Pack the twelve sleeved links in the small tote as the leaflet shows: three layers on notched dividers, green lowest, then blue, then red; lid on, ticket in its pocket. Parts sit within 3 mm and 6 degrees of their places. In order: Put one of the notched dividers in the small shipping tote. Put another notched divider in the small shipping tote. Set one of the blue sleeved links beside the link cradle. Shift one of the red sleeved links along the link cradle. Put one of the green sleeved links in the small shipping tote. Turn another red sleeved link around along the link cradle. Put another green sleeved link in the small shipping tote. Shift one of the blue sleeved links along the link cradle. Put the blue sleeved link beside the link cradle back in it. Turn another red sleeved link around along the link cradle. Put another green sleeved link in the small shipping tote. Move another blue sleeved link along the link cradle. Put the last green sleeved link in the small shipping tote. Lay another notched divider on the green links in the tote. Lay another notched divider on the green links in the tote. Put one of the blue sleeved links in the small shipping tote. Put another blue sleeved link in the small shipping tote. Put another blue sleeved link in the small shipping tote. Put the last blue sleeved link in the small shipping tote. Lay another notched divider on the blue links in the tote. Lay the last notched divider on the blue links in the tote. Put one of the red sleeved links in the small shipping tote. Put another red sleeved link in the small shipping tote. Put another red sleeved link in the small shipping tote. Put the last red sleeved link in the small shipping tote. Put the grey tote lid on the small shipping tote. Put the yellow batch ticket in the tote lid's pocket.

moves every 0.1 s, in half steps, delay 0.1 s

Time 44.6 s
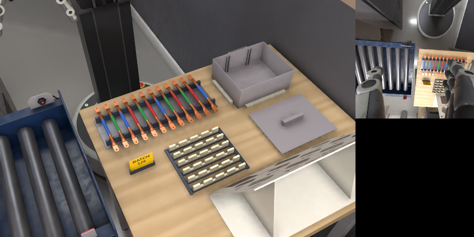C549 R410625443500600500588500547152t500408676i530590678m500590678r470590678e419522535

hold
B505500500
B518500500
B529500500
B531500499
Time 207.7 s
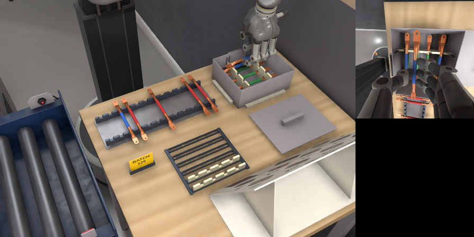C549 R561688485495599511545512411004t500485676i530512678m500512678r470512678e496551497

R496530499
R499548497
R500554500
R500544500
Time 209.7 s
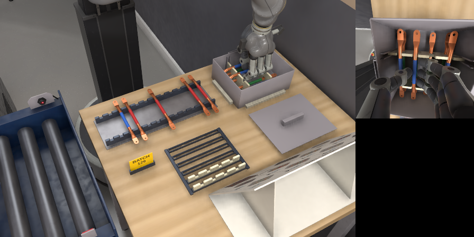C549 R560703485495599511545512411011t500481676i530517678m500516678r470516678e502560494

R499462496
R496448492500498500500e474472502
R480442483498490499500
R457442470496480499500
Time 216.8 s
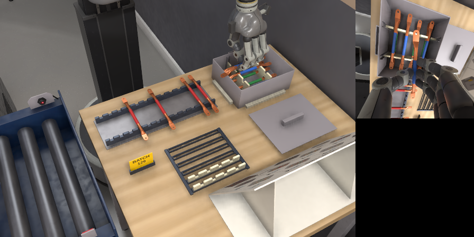C549 R555684473508599488556486418004t500486675i530512678m500512678r470512678e488541503

R532524512500514500500
R511514504
hold
R498498499
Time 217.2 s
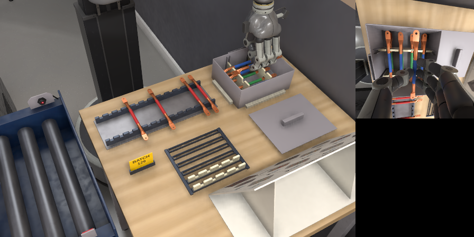C549 R565688477506599488545487412004t500486675i530512678m500512678r470512678e497547506

R498500499499500497500
hold
R500500500500500500500
hold
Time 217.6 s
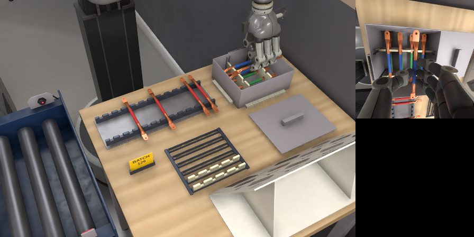C549 R565688477507599487545486412004t500486675i530512678m500512678r470512678e497546506

hold
R499514502
R499530502
R500546500
R500554500
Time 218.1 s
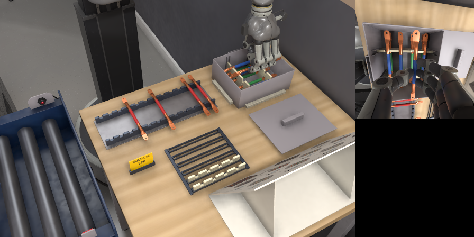C549 R564692477506599488545486412004t500486675i530512678m500512678r470512678e499548505

R498544499e521528488
R500528500500500500500
R500518500
R500514500
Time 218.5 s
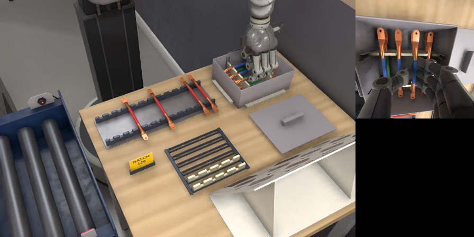C549 R564701477506599488545486412004t500486675i530512678m500512678r470512678e503554503

R500508500
R498504499t500510496i500494498m500493498r500493498
Rt500503499i500498499m500498499r500498499
Rt500499500i500501500m500501500r500501500
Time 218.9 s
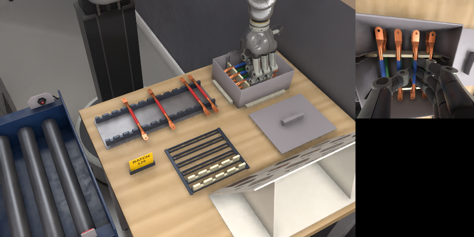C549 R565703477506599488545486412004t500485675i530513678m500512678r470512678e504555503

Rt500498500i500502500m500502500r500502500
Rt500498500i500502500m500502500r500503500
Rm500502500r500502500
R500500500
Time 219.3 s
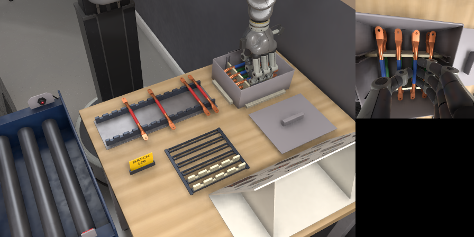C549 R564703477506599488545486412008t500483676i530515678m500515678r470515678e504555503

hold
hold
hold
R500490500i500501500r500501500
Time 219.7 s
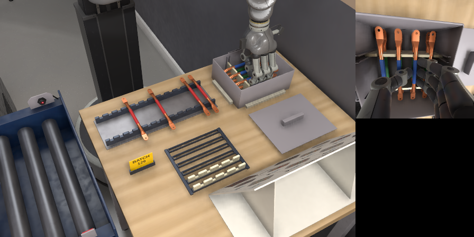C549 R564703477506599488545486412010t500483676i530515678m500516678r470516678e504555503

R499478502t500499500m500501500
R496464505i500502500
R495450503t500498500i500501500
R487442488
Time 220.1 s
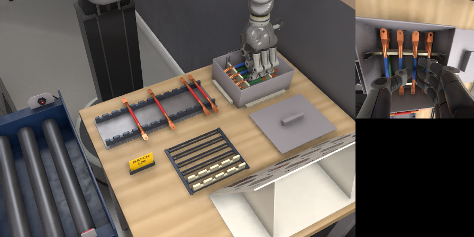C549 R564697478506599488545486412011t500482676i530516678m500516678r470516678e502552504

R479442468t500499500
R467450437500500500500
R457462411498500499500
R449476394
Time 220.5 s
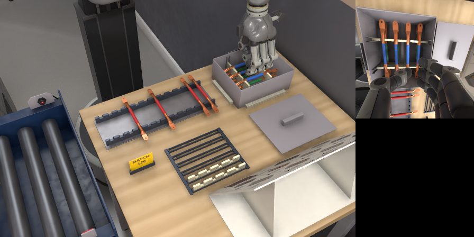C549 R558686468507599487545485412012t500481676i530517678m500517678r470516678e493545503

R449488388498500499500
R448500385496500499500
R450506386
R450512386
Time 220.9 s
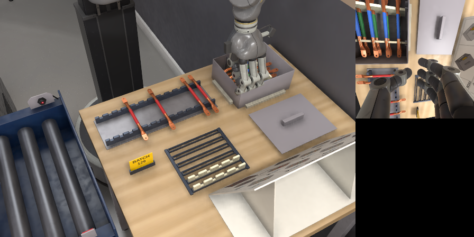C549 R547684443507599485545483412013t500481676i530517678m500517678r470517678e484545493

R450518386496502499500e466534441
R450524386e466540441
R451528388497500497500
R455534391
